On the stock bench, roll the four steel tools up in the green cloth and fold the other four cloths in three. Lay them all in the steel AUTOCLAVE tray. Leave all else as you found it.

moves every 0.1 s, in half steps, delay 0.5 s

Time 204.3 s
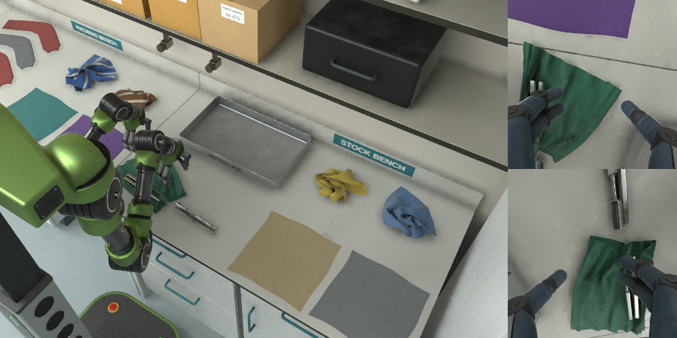C550 R430842525500600500432500427065t500459645i512542647m488540646e408822434 L393841565500600499548501588073t500546646i512455647m488457646e328821495

R495514494500520500500t500511500i500488500m500488500 L513512507t500487500i500513500m500512500
R495514494500520500500t500505500i500489500m500495500 L513512507t500487500i500513500m500512500
R495516494500520500500t500505500i500494500m500495500 L513512507500502500500t500497499i500503499m500502499
R497516494500520500500t500501500i500499500m500499500 L513512505t500493497i500506498m500505498
R498516496500518498500t500505498i500497498m500495498 L513514505t500498499i500502499m500501500
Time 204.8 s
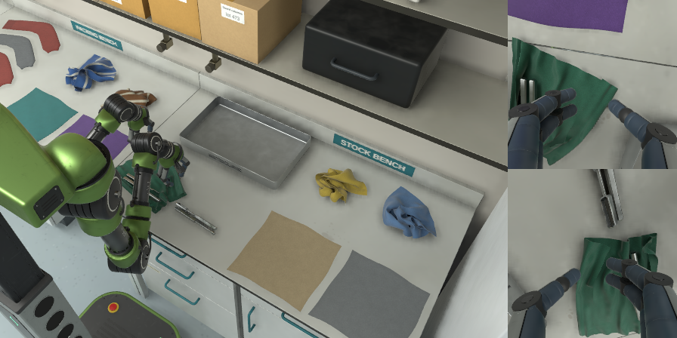C550 R429845524500600500423500436029t500478645i512525647m488523646e407823433 L396843567500600500549500587037t500528646i512472647m488475647e329821496

R498514496500516500500t500501499i500498499m500499499 L511514505502502500500t500493498i500506499m500505499
R498514496500514500500t500506498i500494498m500496499 L509516505t500491497i500508498m500507498
R498516496500510500500t500509497i500492498m500494498 L506516503t500489496i500509497m500509497
R498516496500508500500t500510496i500491497m500492497 L506518501500502498500t500504502i500498501m500498501
R498516496500506500500t500495502i500503501m500503501 L506518501t500502502i500499501m500499501
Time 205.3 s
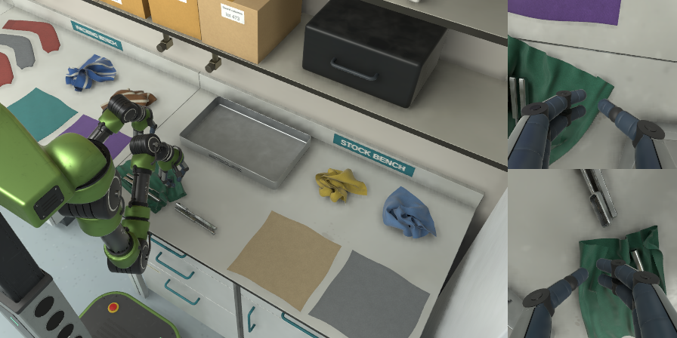C550 R428848523500600500415500448011t500486645i512514647m488514647e407823433 L398846568500600499550501587012t500515644i512485646m488486645e331820497

R498514496m500505503 L504518502500502500500t500507504i500496503m500495503
R498516498500504500500 L504518502500502500500t500504502
R500516498500504500500i500503501 L504518500
R500516498500504500500i500501501 L504518500500502500500
R500516498500504500500 L502520500
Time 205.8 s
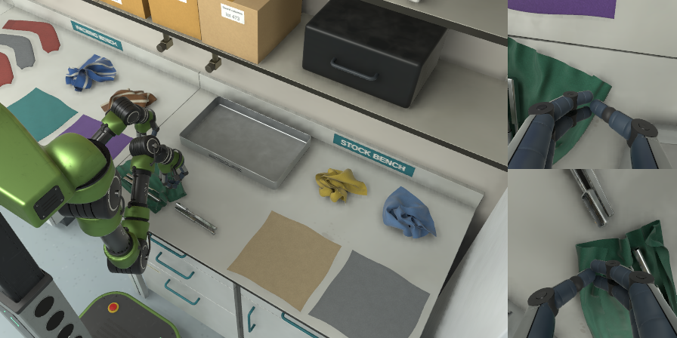C550 R428851522500600500411500455000t500495642i512506644m488507644e407823433 L400850569501600500551500586002t500509644i512490645m488490645e331820497

R498514498500504500500 L502520500
R498514498 L500518500
R498514498500504500500 L500518498502502500500
R500514498 L500518498
R500510498
